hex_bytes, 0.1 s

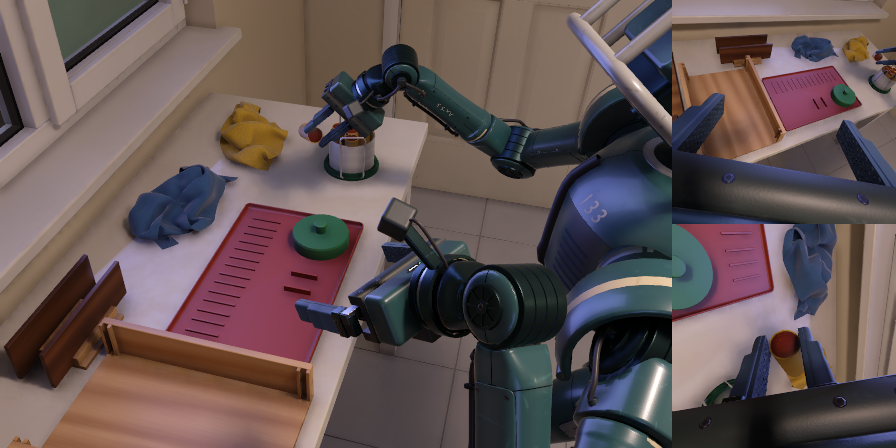R -32 672 1111, -69 71 15, -71 -70 11, 29. L 18 481 510, -57 50 65, 74 -4 67, 110. Base. Camera 1669, 0 62 78, 100 0 0

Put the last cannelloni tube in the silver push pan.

78D8027847D2816A23D22800800800800800800000800800800
